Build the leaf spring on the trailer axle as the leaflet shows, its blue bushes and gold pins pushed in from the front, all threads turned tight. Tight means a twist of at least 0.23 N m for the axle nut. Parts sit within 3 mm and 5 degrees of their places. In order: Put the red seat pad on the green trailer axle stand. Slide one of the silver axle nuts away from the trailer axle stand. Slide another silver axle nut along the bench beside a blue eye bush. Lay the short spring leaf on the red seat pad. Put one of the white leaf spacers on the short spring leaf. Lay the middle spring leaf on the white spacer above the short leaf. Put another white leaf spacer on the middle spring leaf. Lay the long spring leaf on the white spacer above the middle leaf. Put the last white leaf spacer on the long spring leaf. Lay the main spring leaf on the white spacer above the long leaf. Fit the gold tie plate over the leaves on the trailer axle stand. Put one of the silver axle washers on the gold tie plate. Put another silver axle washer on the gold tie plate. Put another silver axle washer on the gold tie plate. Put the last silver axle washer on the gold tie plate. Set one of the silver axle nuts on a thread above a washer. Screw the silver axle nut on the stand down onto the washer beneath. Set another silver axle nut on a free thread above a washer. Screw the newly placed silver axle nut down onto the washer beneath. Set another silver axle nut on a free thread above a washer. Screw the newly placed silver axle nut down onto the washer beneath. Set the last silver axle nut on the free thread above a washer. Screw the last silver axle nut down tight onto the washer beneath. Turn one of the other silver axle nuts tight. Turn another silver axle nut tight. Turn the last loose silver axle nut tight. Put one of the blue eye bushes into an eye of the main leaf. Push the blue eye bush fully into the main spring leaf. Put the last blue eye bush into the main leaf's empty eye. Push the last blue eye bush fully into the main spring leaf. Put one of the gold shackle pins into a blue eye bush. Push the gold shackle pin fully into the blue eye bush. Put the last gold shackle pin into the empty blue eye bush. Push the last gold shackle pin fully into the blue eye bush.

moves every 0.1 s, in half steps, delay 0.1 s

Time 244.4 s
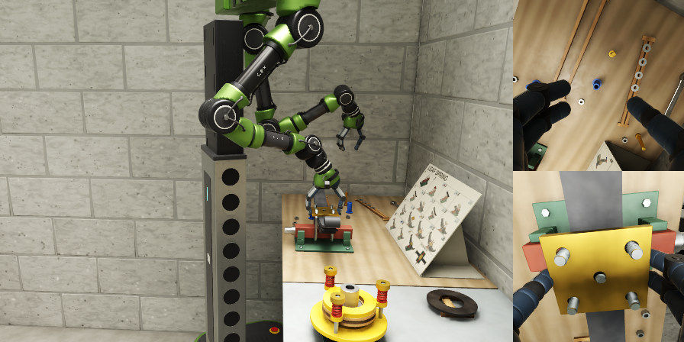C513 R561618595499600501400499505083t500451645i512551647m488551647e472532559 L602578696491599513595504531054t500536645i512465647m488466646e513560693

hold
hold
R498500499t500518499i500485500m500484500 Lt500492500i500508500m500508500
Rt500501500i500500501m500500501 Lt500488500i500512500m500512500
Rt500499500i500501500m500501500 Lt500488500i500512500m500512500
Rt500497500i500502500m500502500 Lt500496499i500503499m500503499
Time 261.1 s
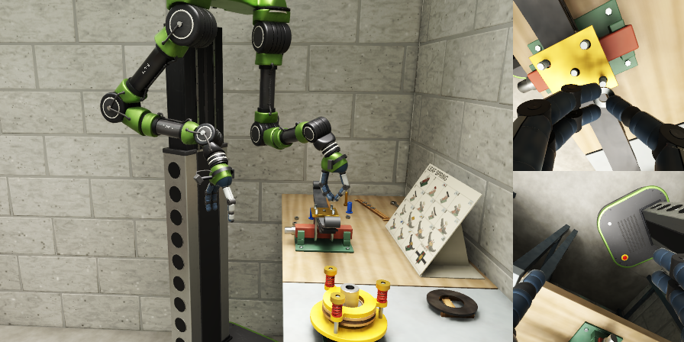C513 R473606555500600501443499582103t500439645i512559647m488559647e386529601 L566603589499600500584500445004t500516644i512494646m488496646e509561673

L501550502
L501542502
L501528502
hold
L500504500
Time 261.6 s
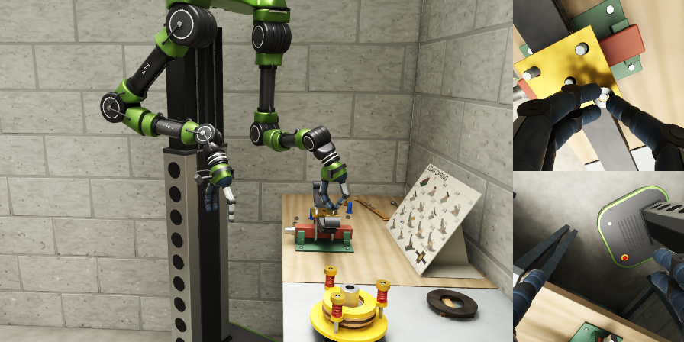C513 R473606555500600501443499582103t500439645i512559647m488559647e385529601 L566611589499600500584501445004t500516644i512494646m488496646e509560674

hold
hold
Lt500496499i500503499m500502499
Lt500500499i500496500m500495500
Lt500505501i500488501m500486501
Lt500507501i500486501m500484501
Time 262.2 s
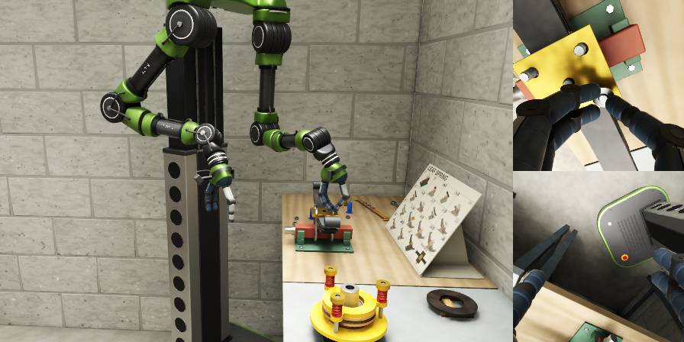C513 R473606555500600501443499582103t500439645i512559647m488559647e386529601 L566612589499600500584500445005t500515644i512492646m488494645e509560674

hold
hold
hold
hold
L503494505500498500500
L505484511500494500500
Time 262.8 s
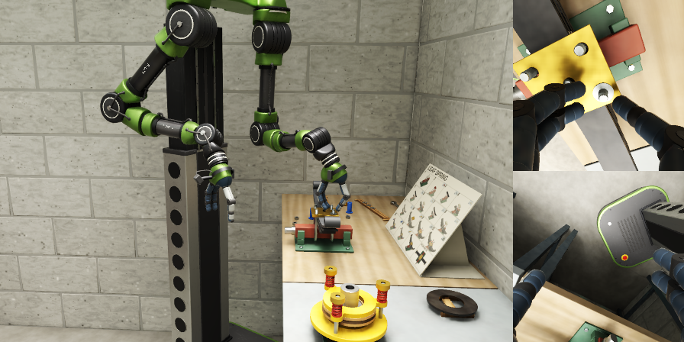C513 R473606555500600501443499582103t500439645i512559647m488559647e386529601 L566611589499600500584500445026t500522645i512479647m488479647e509560674

L515474533500482500500
L531468563500466500500
L547478597500448500500
L561496624500434500500
L568514638502426499500
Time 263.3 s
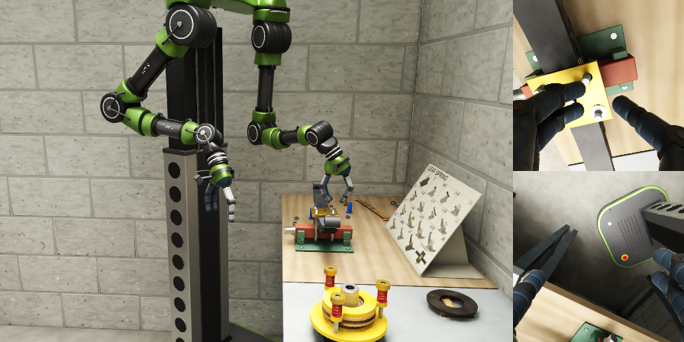C513 R473606555500600501443499582103t500439645i512559647m488559647e386529601 L572607600499600499593500464026t500522645i512479647m488479647e506560676

L573524645502422499500
L574528647503420501500
L574528647502420499500
L574528647504420498500
L574528647504420498500
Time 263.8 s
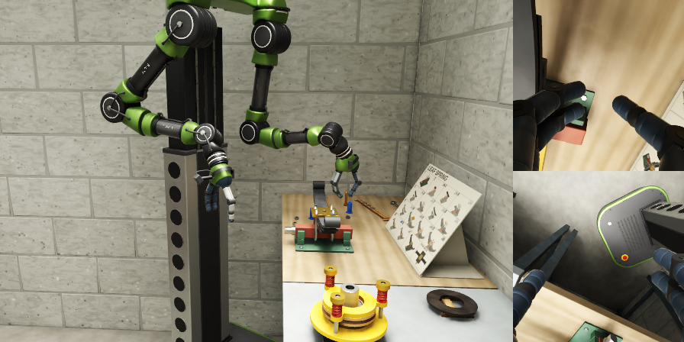C513 R473606555500600501443499582103t500439645i512559647m488559647e386529601 L586612630499600499598501520026t500522645i512479647m488479647e499559676

L574526647502420499500
L574526647503420501500
L574528647503420501500
L576528648504420500500
L576528648504420498500
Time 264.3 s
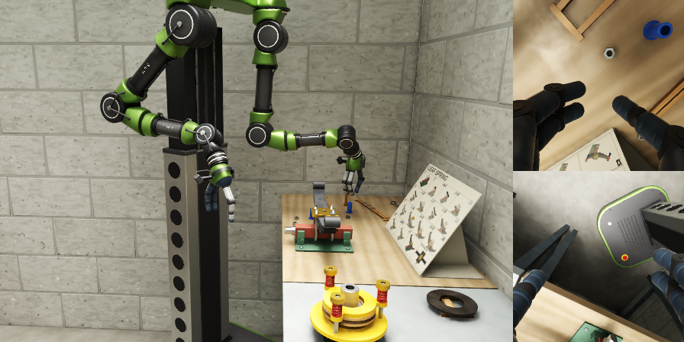C513 R473606555500600501443499582103t500439645i512559647m488559647e385529601 L601617661499600499571502570026t500522645i512479647m488479647e504560668

L575526648504420498500
L574526647502420499500
L574526647503420501500
L573526645503422501500
L571524641503424501500
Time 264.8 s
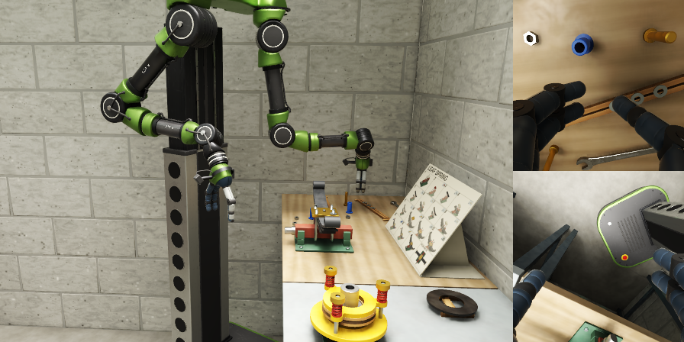C513 R473606555500600501443499582103t500439645i512559647m488559647e385529601 L617623691499600499521501598026t500522645i512479647m488479647e525560666

L562520621502434499500
L547512593502450499500
L529506557502468499500
hold
hold
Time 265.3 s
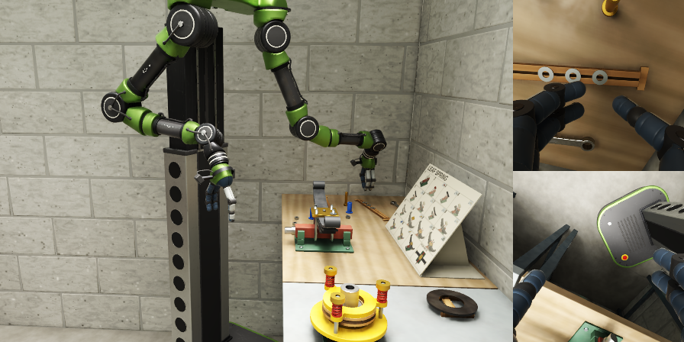C513 R473605556499600501443499582103t500439645i512559647m488559647e386529601 L628627713500600499482501598026t500522645i512479647m488479647e548554674

hold
hold
hold
hold
hold
L497514499t500499500i500502500m500502500
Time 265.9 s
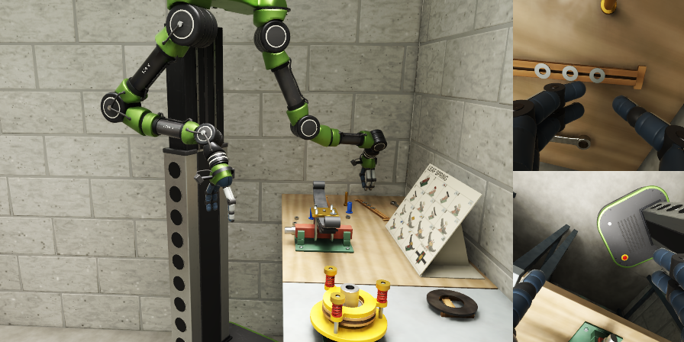C513 R473606555499600501443499582103t500439645i512559647m488559647e385529601 L628627713500600499481500598026t500522645i512479647m488479647e550553675

L497530497t500496499i500505499m500504499
L497554497502500499500t500499500i500502500m500501500
L497568495i500499500
L497570495t500501501
L498560496m500499500
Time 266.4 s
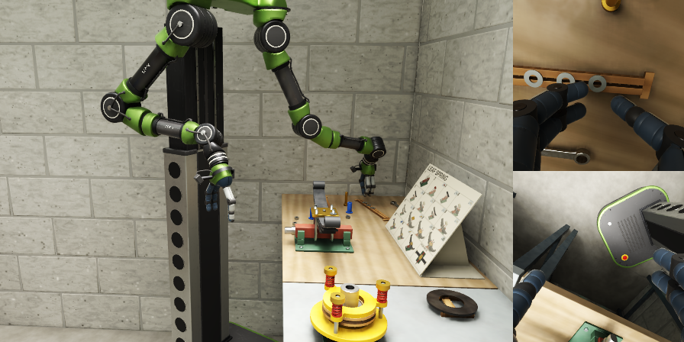C513 R473605555500600501443499582103t500439645i512559647m488559647e386529601 L628636712500600500481500598022t500521645i512481647m488481646e552552675

L499542498
L497528499
L497514499
hold
hold
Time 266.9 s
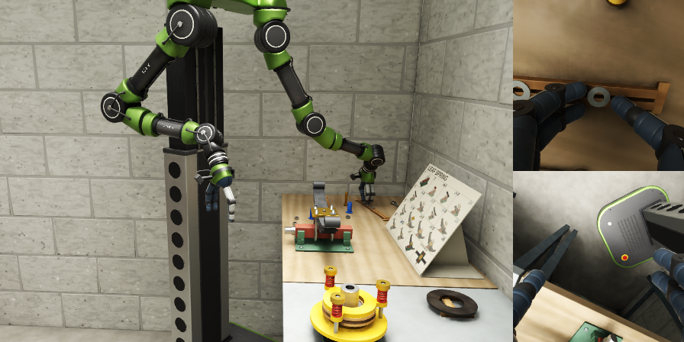C513 R473605555500600501443499582103t500439645i512559647m488559647e386529601 L628643712500600500481500598023t500521645i512480647m488480646e556550676

Lt500496500i500504500m500504500
Lt500495500i500505500m500505500
hold
Lt500495500i500505500m500505500
Lt500495500i500505500m500505500
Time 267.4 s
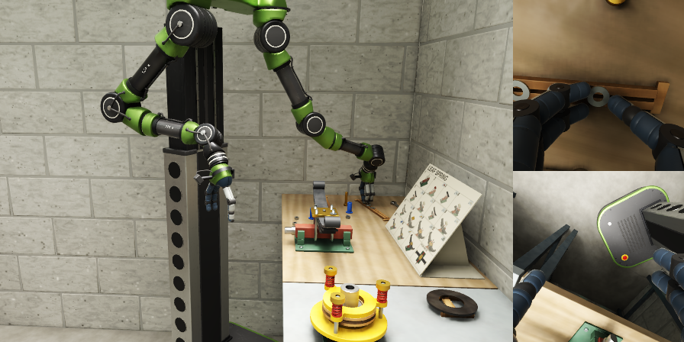C513 R473606555500600501443499582103t500439645i512559647m488559647e385529601 L628643712500600501481499598015t500517645i512485646m488485646e556550676

Lt500495500i500505500m500505500
Lt500495500i500505500m500505500
Lt500495500i500505500m500505500
Lt500495500i500505500m500505500
Lt500500501i500500499m500505500
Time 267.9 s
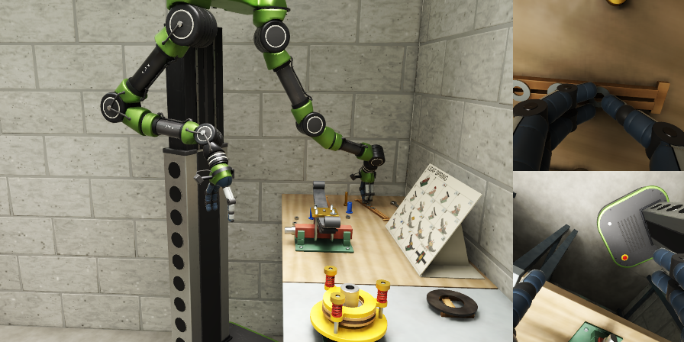C513 R473606555500600501443499582103t500439645i512559647m488559647e386529601 L628643712500600501481499598004t500511646i512490647m488491647e556550676

Lt500497499i500502499m500502499
Lt500494497i500505498m500505497
Lt500491495i500507497m500507496
Lt500491496
Lm500507497
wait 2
L496492500
L495476498
L491450489500506500500
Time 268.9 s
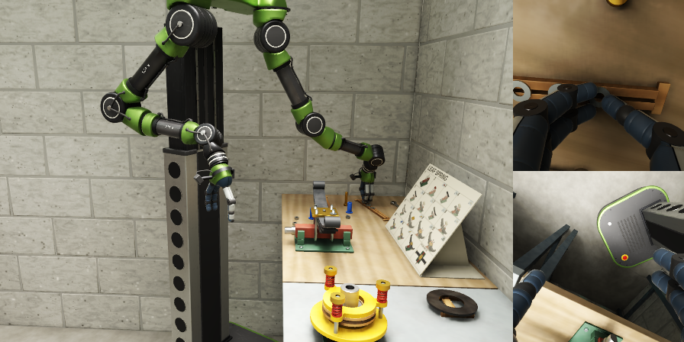C513 R473606555500600501443499582103t500439645i512559647m488559647e385529601 L628643712500600500481500598004t500512645i512490647m488491647e555551676

L483426473500514500500
L461420439500532500500
L440424409500550500500
L424434383500564500500
L416440369500572500500
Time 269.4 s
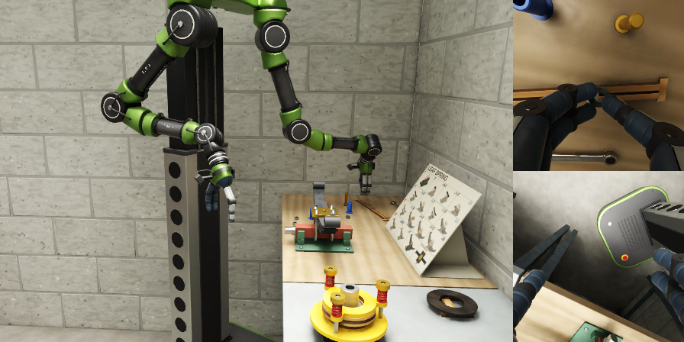C513 R473605556499600501443499582103t500439645i512559647m488559647e385529601 L622629702500600500500500600004t500512645i512490647m488491647e541557670

L415444363500574500500
L413448359500576500500
L413452359498578501500
L412454360498578501500
L412456360498578501500
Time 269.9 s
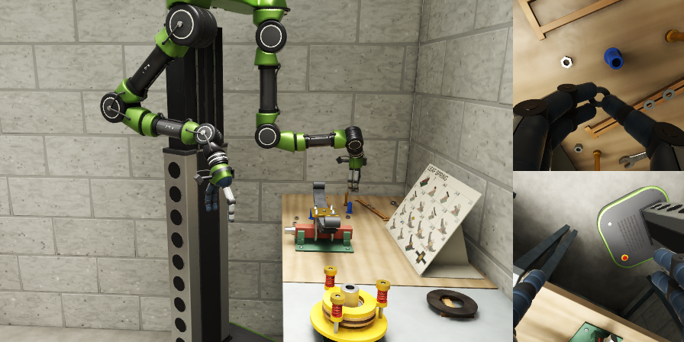C513 R473606555499600501443499582103t500439645i512559647m488559647e385529601 L604618673501600501551499586004t500512645i512490647m488491647e511561665

L412458360498578501500
L411464358498578501500
L411466358498580501500
L412470356498580501500
L412472356498580501500
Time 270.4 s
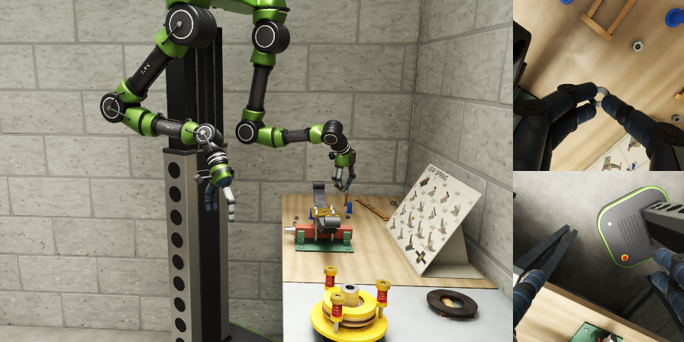C513 R473606555500600501443499582103t500439645i512559647m488559647e385529601 L586609644501600501589498545004t500512645i512490647m488491647e494558674

L412476356499580503500
L412480356499580503500
L411482354497580503500
L411484354496580502500
L413486357496578502500
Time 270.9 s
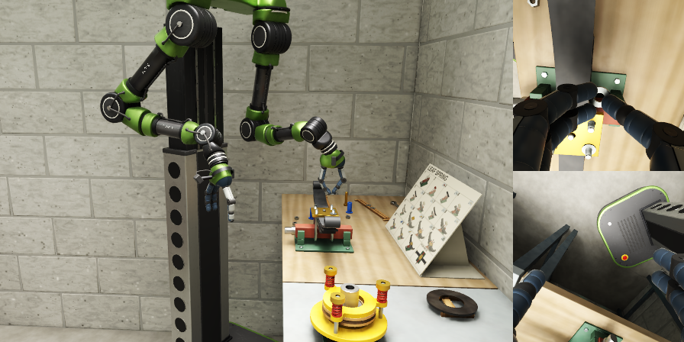C513 R473605555500600501443499582103t500439645i512559647m488559647e385529601 L568605614501600501599499490004t500512645i512490647m488491647e498558685

L416488365498574501500
L433490392499558503500
L453494421499542503500
L473496455499524503500
hold
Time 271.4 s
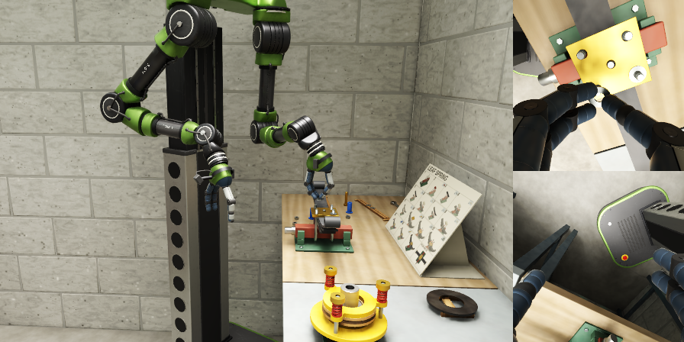C513 R473606555500600501443499582103t500439645i512559647m488559647e385529601 L554602591501600501586500448004t500512645i512490647m488491647e508560680

L496500495498504501500
L500500500
hold
hold
L500510500
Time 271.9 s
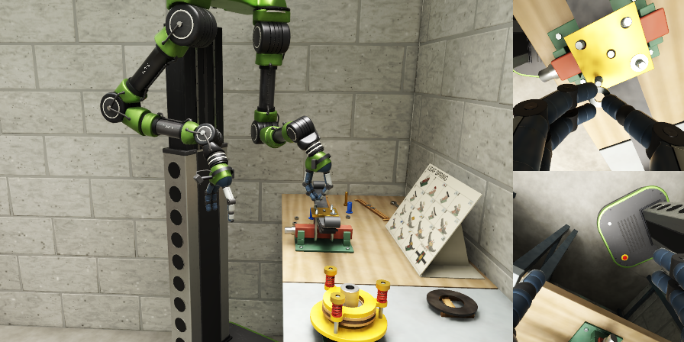C513 R473606555500600501443499582103t500439645i512559647m488559647e385529601 L553602589500600500584499446004t500512645i512490647m488491647e509560679

L498524501
L499540503
L499550503
L499542503
L500528500
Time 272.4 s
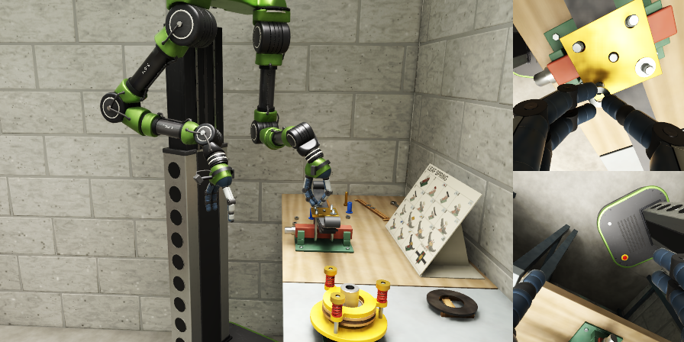C513 R473606555500600501443499582103t500439645i512559647m488559647e385529601 L552609589500600500584500446004t500512645i512490647m488491647e508560680

L500512500
hold
hold
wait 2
Lt500496497i500503498m500502498
Lt500504499i500495499m500494499
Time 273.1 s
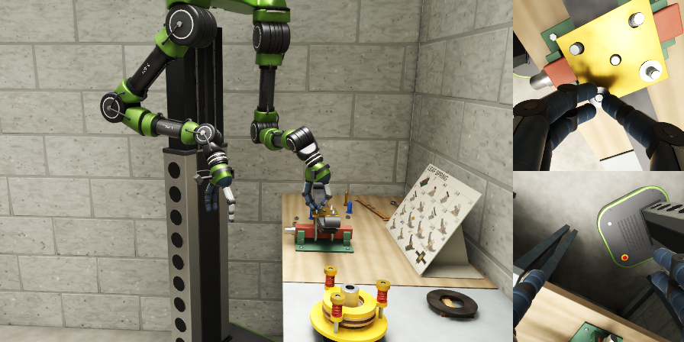C513 R473606555500600501443499582103t500439645i512559647m488559647e386529601 L552611589500600500584499446004t500512645i512490647m488491647e508560680

Lt500510500i500489500m500489500
Lt500511502i500489501m500488501
Lt500508501m500492501
Lt500503500
Li500499500
